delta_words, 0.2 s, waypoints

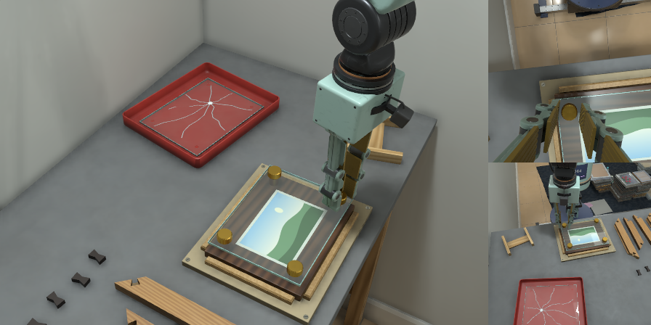R 186 733 731, 0 100 0, -69 0 -72, 34. Camera 808, 2 68 74, 100 -2 0

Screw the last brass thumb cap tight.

R right 0 ccw 21
